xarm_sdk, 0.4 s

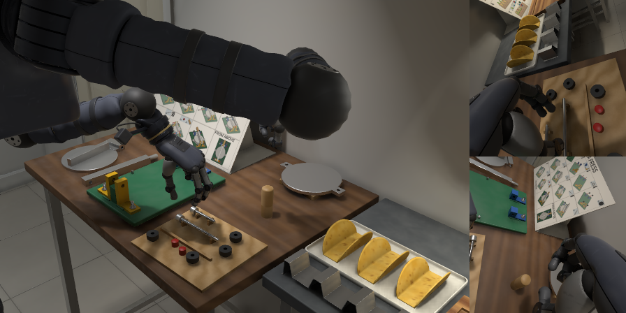R 510 -140 221, 0 0 -100, 34 94 0, 14, tips 18 26 107, 18 67 108, 6 44 74, -10 40 66, -21 39 59. L 340 -65 111, 1 1 -100, -55 84 0, 38, tips 15 -20 125, 24 -72 125, 6 -73 125, -10 -41 66, -22 -39 59. Base. Camera -164 -884 699, 55 70 -46, 79 -61 0
right.set_servo_cartesian([510.4, -139.6, 220.9, 179.9, -0.2, 160.1])
right.set_gripper_position(122)
right.move_thumb(17.6, 26.5, 106.7)
right.move_index(17.6, 66.9, 107.9)
right.move_middle(6.4, 43.6, 74.1)
right.move_ring(-9.6, 40.2, 65.5)
right.move_little(-21.5, 39.4, 59.0)
left.set_servo_cartesian([339.8, -64.7, 111.3, 179.8, 0.6, -147.0])
left.set_gripper_position(333)
left.move_thumb(14.9, -19.9, 124.7)
left.move_index(23.7, -71.8, 125.5)
left.move_middle(6.3, -73.2, 124.7)
left.move_ring(-9.9, -40.6, 66.0)
left.move_little(-21.5, -39.2, 59.5)
base.move(0.0, 0.0, 0.0)

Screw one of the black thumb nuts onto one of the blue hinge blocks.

right.set_servo_cartesian([509.8, -140.0, 220.9, 179.8, -0.3, 160.2])
right.set_gripper_position(126)
right.move_thumb(17.5, 26.4, 106.7)
right.move_middle(6.4, 43.7, 73.5)
right.move_ring(-9.6, 40.2, 65.0)
right.move_little(-21.3, 39.4, 59.1)
left.set_servo_cartesian([363.3, -162.0, 75.7, 180.6, 0.1, -159.7])
left.set_gripper_position(322)
left.move_thumb(14.9, -20.9, 124.8)
left.move_index(23.7, -71.8, 125.7)
left.move_middle(6.4, -72.8, 125.3)
left.move_ring(-9.9, -39.6, 66.1)
left.move_little(-20.8, -39.4, 59.0)
